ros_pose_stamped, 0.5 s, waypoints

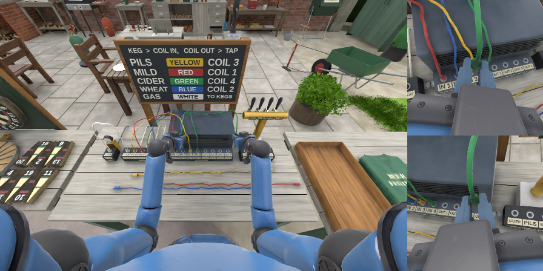R 599 -175 269, 77 21 -60, 27 -96 0, 15. L 598 114 269, 74 -30 -60, -37 -93 0, 15. Base. Head 0 50. Camera 106 0 877, 64 0 -77, 0 -100 0
right_pose: {position: {x: 0.5987, y: -0.1753, z: 0.2693}, orientation: {x: -0.887, y: -0.120, z: -0.442, w: 0.059}}
right_gripper: {position: 0.0150}
left_pose: {position: {x: 0.5979, y: 0.1144, z: 0.2694}, orientation: {x: 0.879, y: -0.169, z: 0.438, w: 0.086}}
left_gripper: {position: 0.0148}
base: {forward: 0.0000, left: 0.0000, turn_left: 0.000}
head: {pan: -0.001, tilt: 0.880}

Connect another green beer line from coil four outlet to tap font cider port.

right_pose: {position: {x: 0.6001, y: -0.1969, z: 0.1775}, orientation: {x: -0.888, y: -0.120, z: -0.440, w: 0.058}}
right_gripper: {position: 0.0000}
left_pose: {position: {x: 0.6004, y: 0.0595, z: 0.1780}, orientation: {x: 0.879, y: -0.172, z: 0.437, w: 0.082}}
left_gripper: {position: 0.0000}
base: {forward: 0.0001, left: -0.0003, turn_left: 0.000}
head: {pan: 0.000, tilt: 0.880}
